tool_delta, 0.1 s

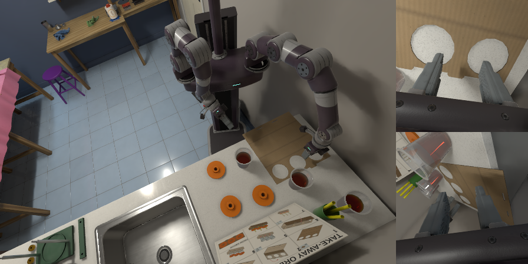R 18 864 530, 56 61 -56, -4 69 72, 40. L 395 938 369, 0 100 1, 90 0 44, 55. Base. Camera 998, -16 85 50, 98 18 0

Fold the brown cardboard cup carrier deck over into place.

R502510513513481476500 L500500500 B500500500
